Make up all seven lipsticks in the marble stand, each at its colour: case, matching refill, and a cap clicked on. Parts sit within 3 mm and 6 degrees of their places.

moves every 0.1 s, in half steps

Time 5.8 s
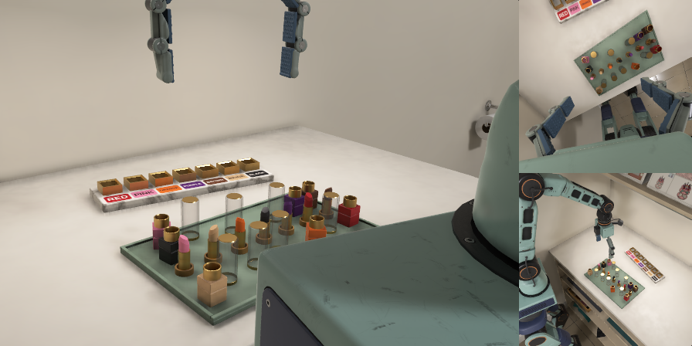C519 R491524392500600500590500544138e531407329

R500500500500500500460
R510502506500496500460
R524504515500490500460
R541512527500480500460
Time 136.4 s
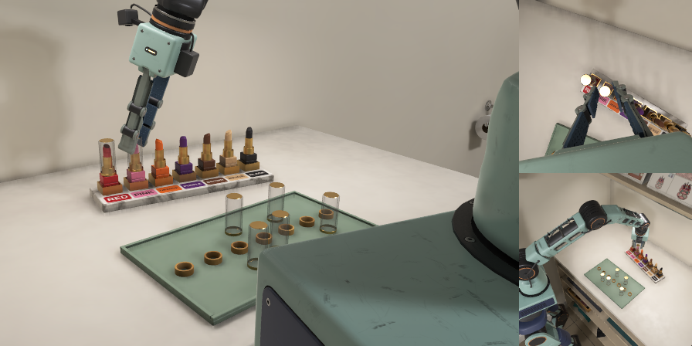C519 R451557447466594508523500597031e521448381

hold
R500496498
R500476500
R502454498
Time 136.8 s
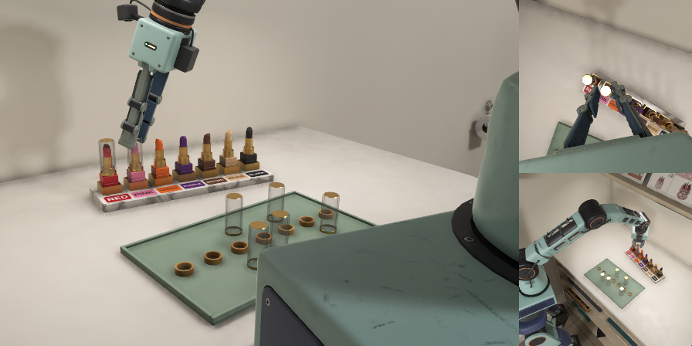C519 R451555447466594508523500597029e521447380

R512436488500498500500
R525436471498494498500
R545456451500490500500
R560488432500486500503
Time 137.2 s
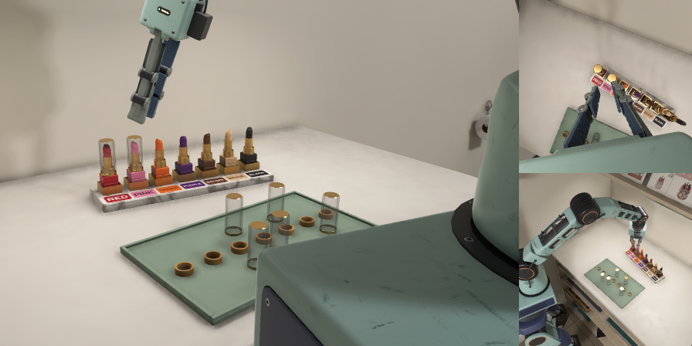C519 R458543439466594507518499598029e527436374

R566508424498484500500
R566514424498482500500
R566516424498482500500
R566516424498482498500
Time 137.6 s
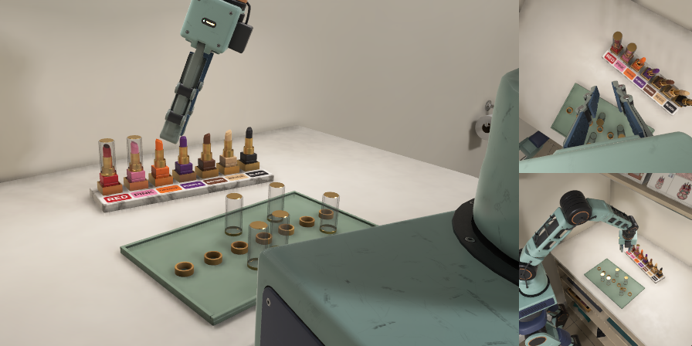C519 R471545425465594503507499600032e539427367

R566520422498482498500
R566522424498482500500
R566524426498484500500
R564524426498484500500
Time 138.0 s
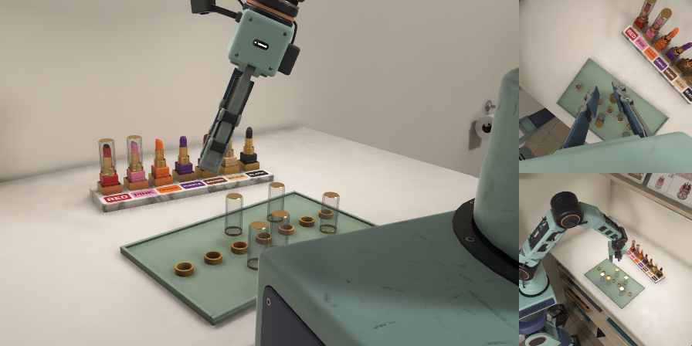C519 R487551406465594498492499600032e549422361

R564528424498482498500
R562528428500484498500
R550526440500486500500
R541524453498490500500
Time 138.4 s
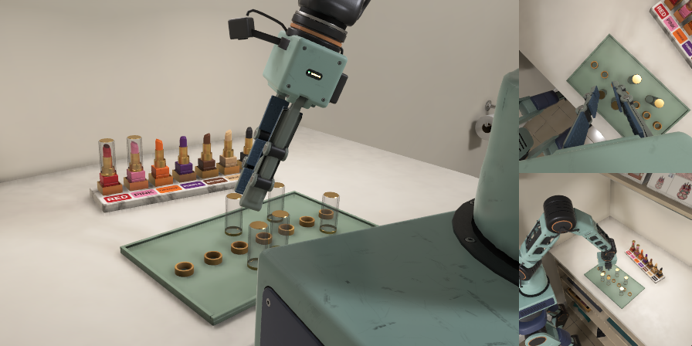C519 R500557392466594495481499598032e558420357

R523520473498494498500
R512514488
hold
R502502500
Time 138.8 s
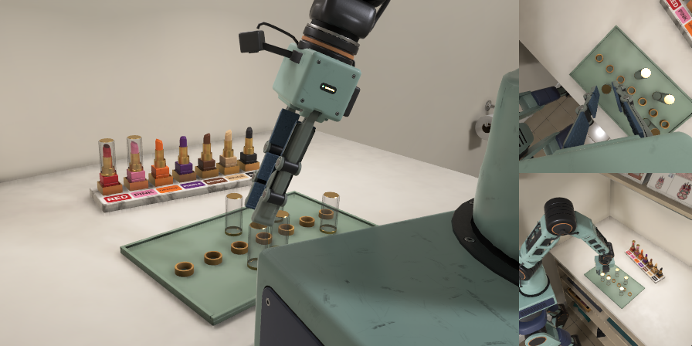C519 R502559389466594493479499598032e560421357

R500500500
hold
hold
R500508500
R500518500
